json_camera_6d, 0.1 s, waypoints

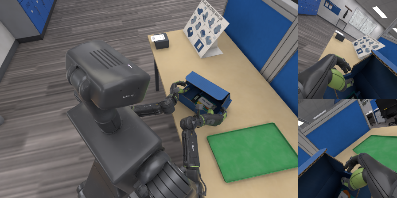R 380 52 878, 49 -49 72, 87 37 -34, 23, tips 15 29 124, 23 69 125, 6 65 126, -10 40 64, -21 39 58. L 228 -75 989, 87 -16 47, 43 71 -56, 22, tips 16 -29 125, 24 -66 125, 7 -65 126, -10 -41 64, -21 -39 58. Base. Camera 1664, -7 -58 -81
{"right": {"position": [0.380, 0.052, 0.878], "rotation": [0.096, -0.793, -0.601, 0.866, 0.365, -0.343], "gripper": 0.023, "thumb": [0.015, 0.029, 0.124], "index": [0.023, 0.069, 0.125], "middle": [0.006, 0.065, 0.126], "ring": [-0.010, 0.040, 0.064], "little": [-0.021, 0.039, 0.058]}, "left": {"position": [0.228, -0.075, 0.989], "rotation": [0.240, -0.684, -0.689, 0.432, 0.711, -0.555], "gripper": 0.022, "thumb": [0.016, -0.029, 0.125], "index": [0.024, -0.066, 0.125], "middle": [0.007, -0.065, 0.126], "ring": [-0.010, -0.041, 0.064], "little": [-0.021, -0.039, 0.058]}, "base": [0.000, 0.000, 0.000]}

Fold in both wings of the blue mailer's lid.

{"right": {"position": [0.380, 0.052, 0.878], "rotation": [0.096, -0.793, -0.602, 0.866, 0.365, -0.343], "gripper": 0.021, "thumb": [0.015, 0.028, 0.124], "index": [0.024, 0.065, 0.124], "middle": [0.006, 0.065, 0.125], "ring": [-0.010, 0.040, 0.065], "little": [-0.021, 0.039, 0.059]}, "left": {"position": [0.227, -0.076, 0.989], "rotation": [0.240, -0.683, -0.689, 0.432, 0.711, -0.554], "gripper": 0.021, "thumb": [0.016, -0.028, 0.124], "index": [0.023, -0.065, 0.125], "middle": [0.006, -0.066, 0.125], "ring": [-0.010, -0.041, 0.064], "little": [-0.021, -0.039, 0.060]}, "base": [0.001, 0.000, 0.000]}
